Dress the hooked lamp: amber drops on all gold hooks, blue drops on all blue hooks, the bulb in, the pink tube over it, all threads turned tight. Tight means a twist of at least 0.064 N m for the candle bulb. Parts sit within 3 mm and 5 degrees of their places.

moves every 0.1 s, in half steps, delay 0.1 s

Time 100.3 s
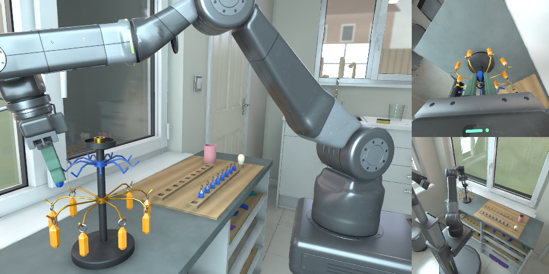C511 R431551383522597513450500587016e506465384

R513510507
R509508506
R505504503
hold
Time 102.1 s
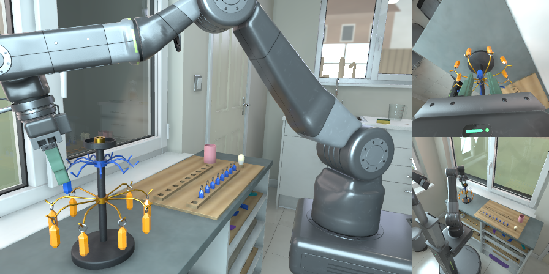C511 R430547383522597513450500587032e505465384

R484432540501514504500
R506456583499522504500
R524474605497526504500
R536486605499528504500
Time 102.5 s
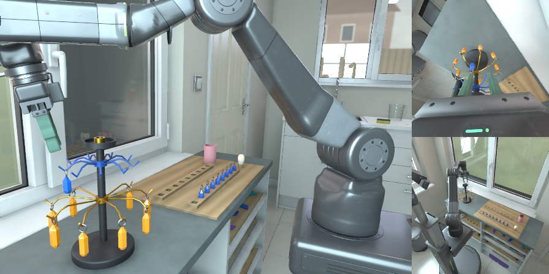C511 R428534397521597509463499593032e507461392

R548496599500528502500
R557504593500526502500
R566514589500524502500
R571520583500524500500
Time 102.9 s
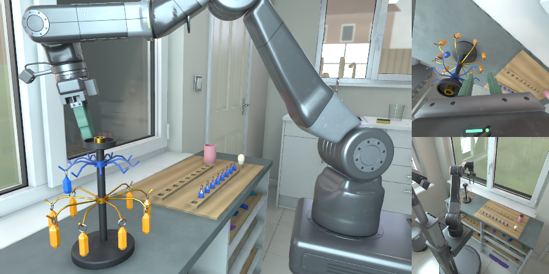C511 R438534415521598505480499598032e516452403

R575528576500526500500
R578536570500526500500
R581540567498524500500
R579544563498524498500
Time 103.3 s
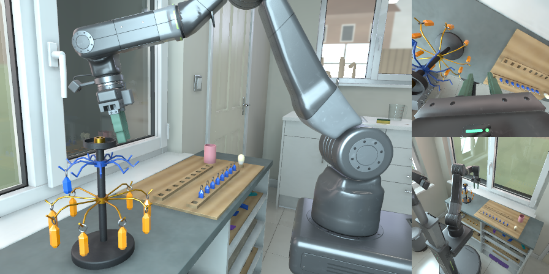C511 R454542432522598500499500600032e524446411

R578548560500524498500
R578552558500524498500
R581552557500524498500
R579554556500524498500
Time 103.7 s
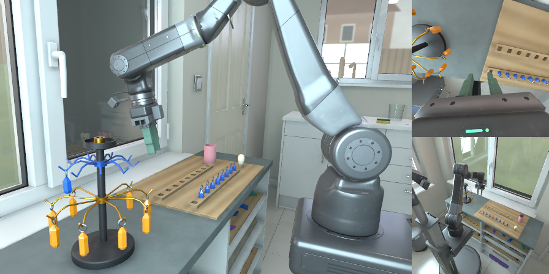C511 R471553445522597495517501599032e529443419

R579554556500522498500
R579556554500522498500
R576558550500522498500
R569560544501520496500
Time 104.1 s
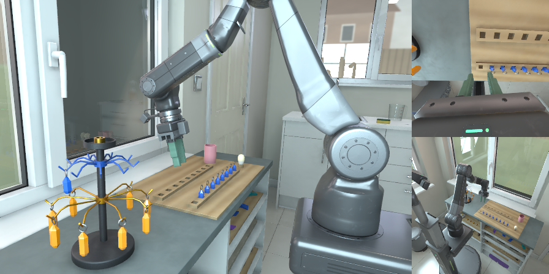C511 R489567458523597491536501593032e530444427

R549552528500512498500
R530542512500506498500
R514522503
R506506499
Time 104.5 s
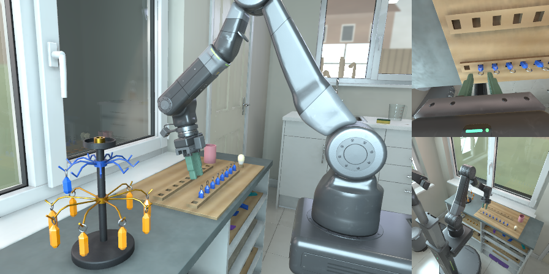C511 R497576462524597489542500591032e527447432

hold
hold
hold
hold
R498500498
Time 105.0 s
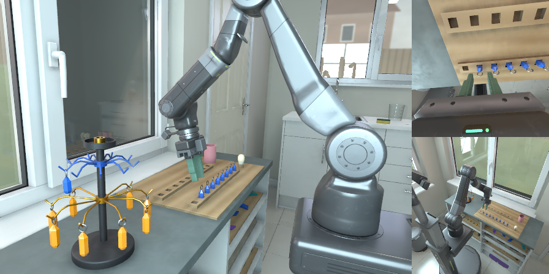C511 R497576462524597489542500591032e527447432

hold
hold
hold
R507526495
R514550493
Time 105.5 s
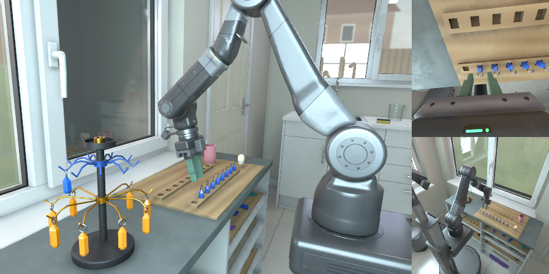C511 R497577462524597489542500591032e526448432

R514556493
R514546493500500502468
R509528494
R504510499
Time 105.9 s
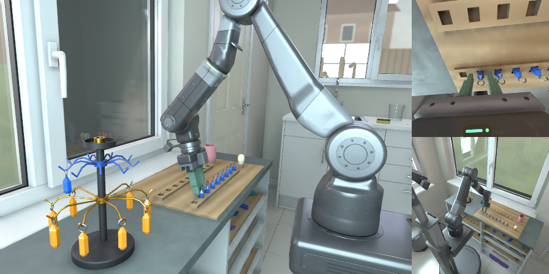C511 R499588461523597489542500591032e521452434

R502502500
hold
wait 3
R502484498
R499462496
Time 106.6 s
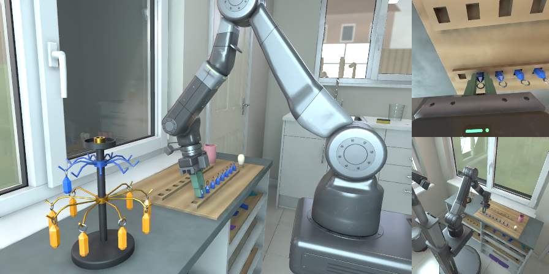C511 R499588461523597489542500591016e521452434

R488438489
R469426480500498500500
R445434469500496500500
R427448457500494500500
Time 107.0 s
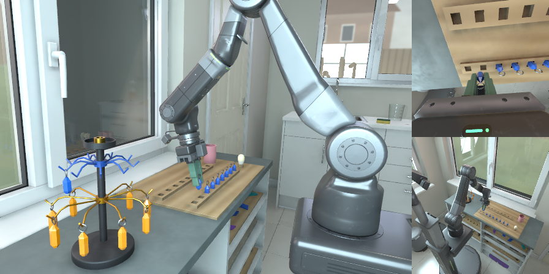C511 R494575458523597490541500591016e527446428

R418458451500494500500
R414460450500494500500
R414462450500494502500
R414466448500494502500
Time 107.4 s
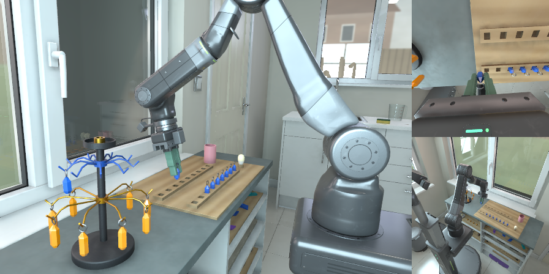C511 R476566447524597491537500593016e523447421

R416468449500492502500
R414468450502492500500
R414468450502494500500
R414468448500494502500
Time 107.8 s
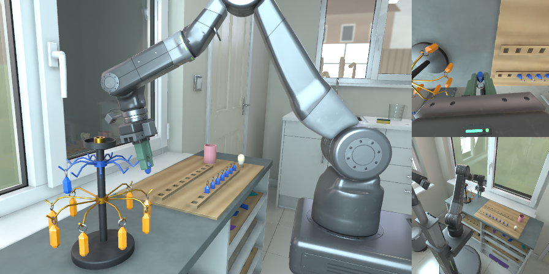C511 R457559436524597493531499595016e516452414

R414468448500494502500
R417468447500494502500
R419468443500492500500
R425468438500492500500
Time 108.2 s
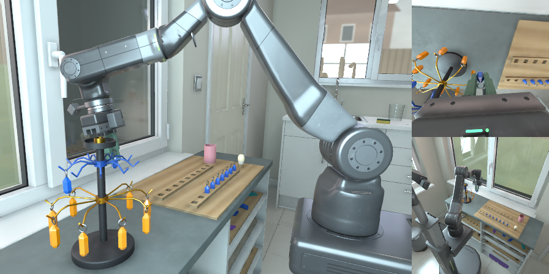C511 R436551423524597495526499597016e507460408

R432470430498492500500
R442470421498492500500
R460474413498492500500
R481482413498492500500
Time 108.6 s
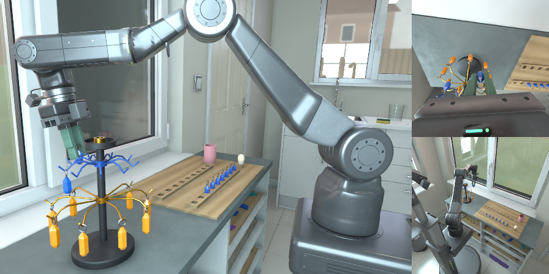C511 R424546408525597496521499598016e499470400

R504498438498494500500
R519512467
R516512489
hold
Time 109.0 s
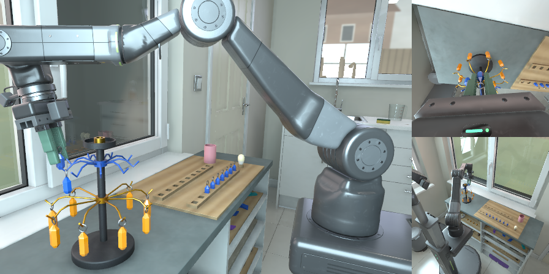C511 R424546397525597496517500598016e500469395

hold
hold
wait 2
R504496503
hold
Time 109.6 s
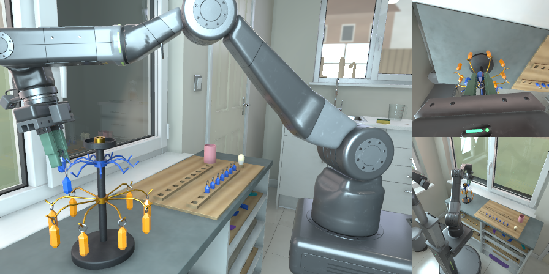C511 R424547397525597496517500598016e500469395

hold
R504498503
hold
hold
R513506498
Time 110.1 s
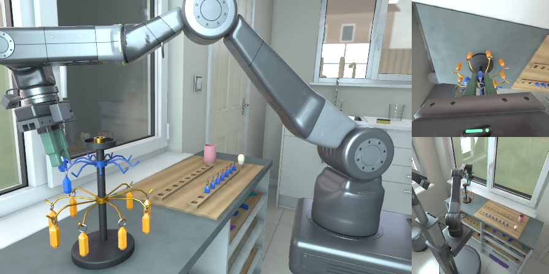C511 R425546397525597496517500598016e500469395

R519514498
R521516498
R519516498
R519514498
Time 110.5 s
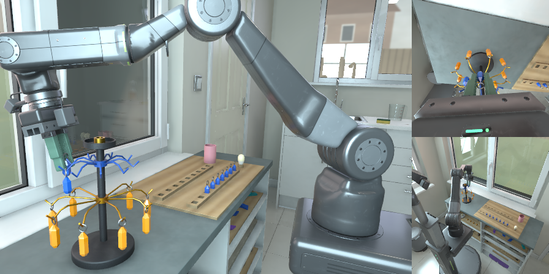C511 R428550396525597496517500598016e502466395

R516512499500498500516
R514510501
R510510500
hold
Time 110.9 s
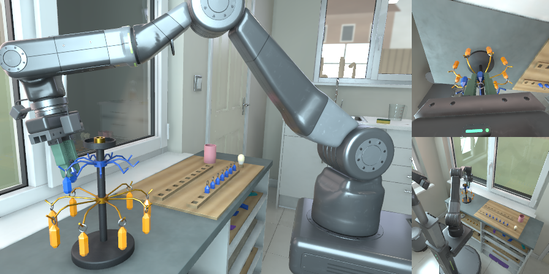C511 R431553396526597496516500599024e503465395

hold
hold
hold
hold
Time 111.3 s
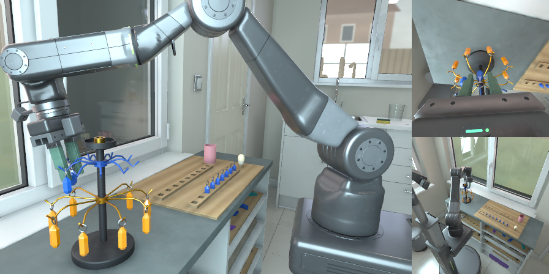C511 R431553396526597496516500599032e504465395

R491478502
R478456506
R469432512
R469422520500502500500
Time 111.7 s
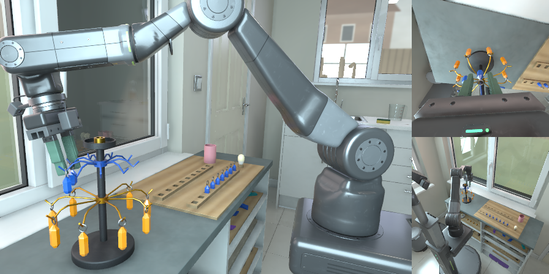C511 R427547396526597496516500599032e502467395

R499434547500504500500
R534460574498506500500
R560480587498508502500
R569496585500508502500
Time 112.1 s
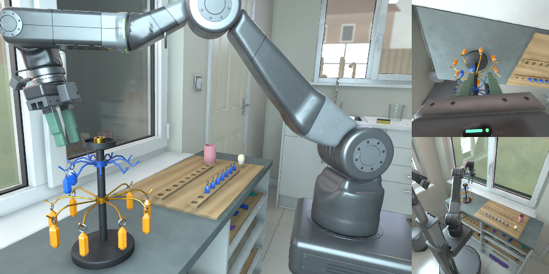C511 R429535408525597494520501598032e507460403

R572508579500506500500
R573518576500506500500
R573526574500508500500
R576532570500508500500
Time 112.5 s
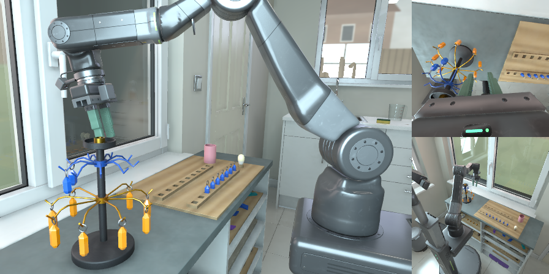C511 R444538425524597493525501597032e517451411

R577536566502506500500
R577538564502506500500
R575540564500506498500
R575540564500506498500
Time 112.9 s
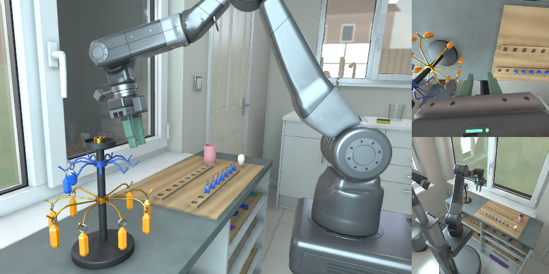C511 R460547440524597491530501595032e524446417

R575542564502506500500
R577540562502506500500
R576542560500506500500
R576544560500508500500
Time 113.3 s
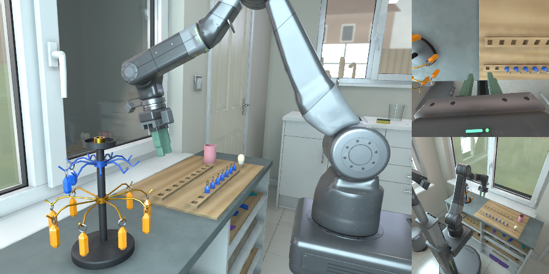C511 R477556454524597491535501594032e529444424

R575546562502508498500
R574546559502506498500
R571550555500506500500
R566552548500504500500
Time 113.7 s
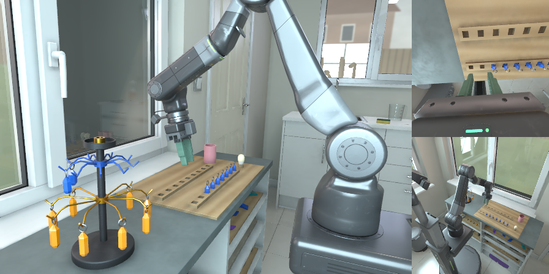C511 R492566467524597490540500592032e531445433

R549546530
R528536512502502500500
R514520503
R504506499
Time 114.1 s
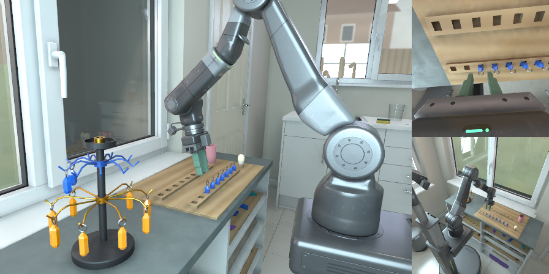C511 R501576473523597489542500591032e529447438

R500500498
hold
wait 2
R500498498
hold
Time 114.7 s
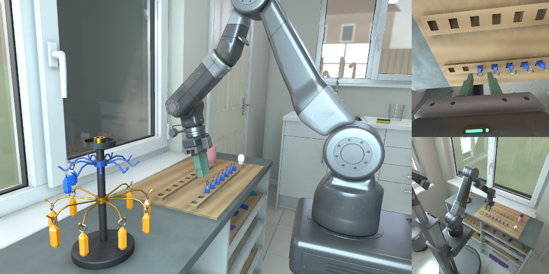C511 R501576472523597489542500591032e529447437

R501500496
hold
R500498498
hold
R505512497
R511538494
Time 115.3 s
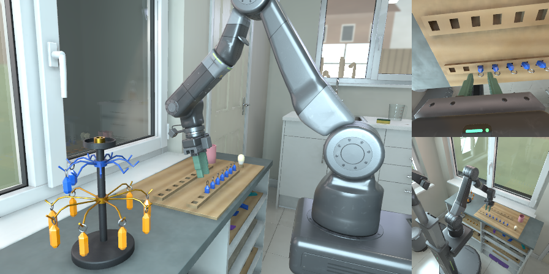C511 R501576472523597489542500591032e529448438

R516554493
R516552493
R511538494500500500468
R507520495
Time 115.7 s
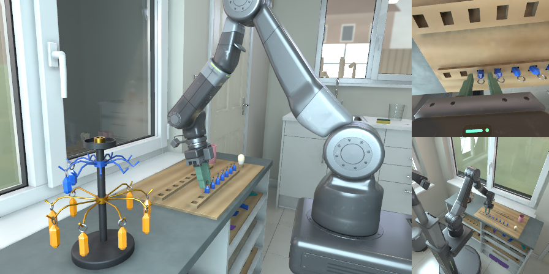C511 R504587471523597489542500591032e523453441

hold
R502500498
hold
hold
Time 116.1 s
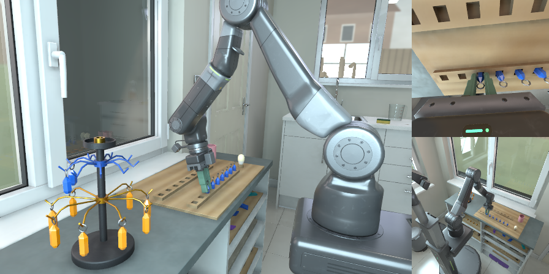C511 R504589471523597489542500591016e523453441

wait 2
R502480498
R498460498
R488438489500502500500
R472426476500506500500
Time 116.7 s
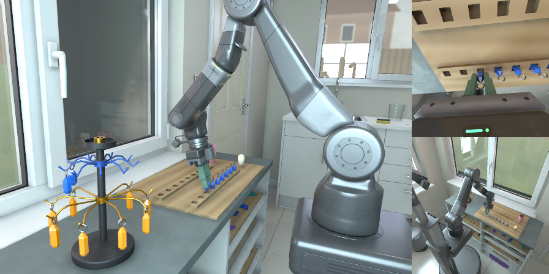C511 R503581470523597489542500591016e527449438

R451430460500508500500
R433442448500510500500
R424452442500514500500
R422456440500514500500
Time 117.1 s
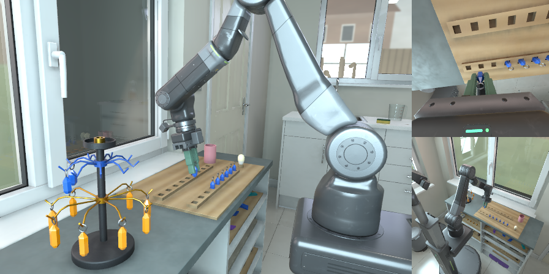C511 R490568460522597488549499587016e529445429

R423460438500514502500
R421462437500514502500
R421462437498514502500
R420464439498514500500
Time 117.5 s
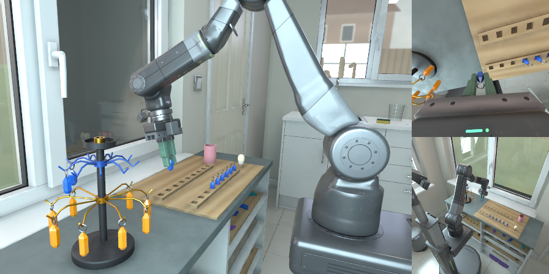C511 R472560446521597486558500581016e526446422

R420464439500514500500
R420464439500512502500
R421464437500512502500
R421466437498514500500
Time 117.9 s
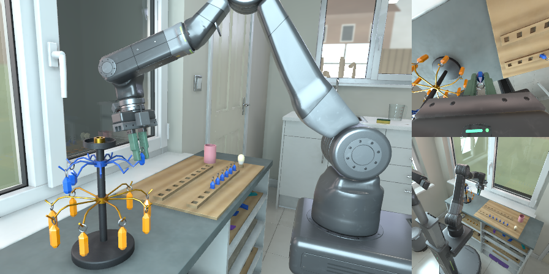C511 R454552433519597484566500575016e520449416

R421468437498514500500
R421468435500514502500
R426472432500514502500
R436480434498514500500
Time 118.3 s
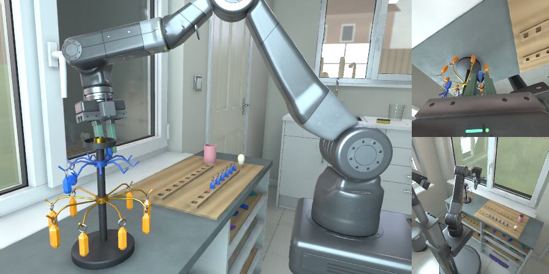C511 R437545419518597482573500568016e512456410

R463498448
R493512464500504502500
R506510481
hold
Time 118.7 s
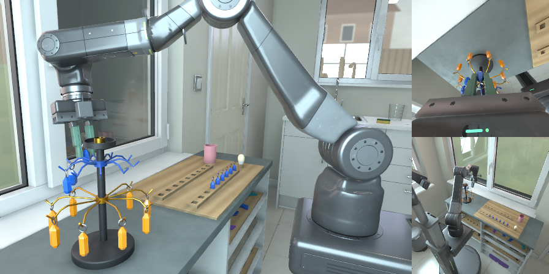C511 R432546410516597481576500565016e509458406

hold
hold
hold
hold
R505498503
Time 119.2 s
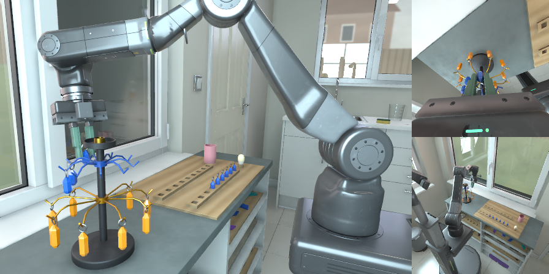C511 R432546410516597481576500565016e509458406

hold
R504498503
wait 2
R507508493
R513516488
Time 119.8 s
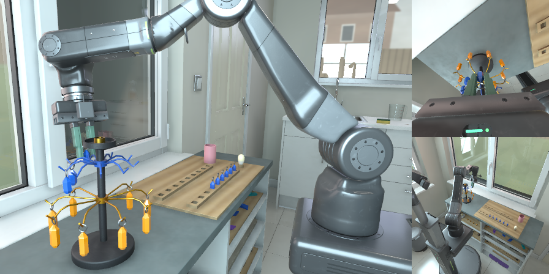C511 R432547410516597481576500565016e509458406

R515518487
R514514489
R512514490
R512512490500500500516
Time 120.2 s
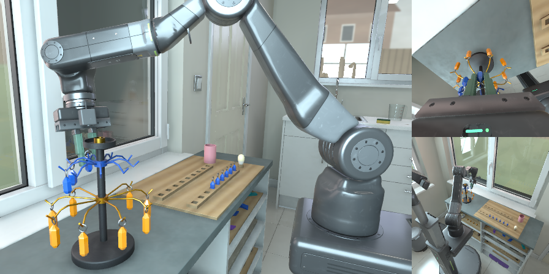C511 R435551407516597481576500565016e510457405

R510512492
R507508495
R505504497
hold
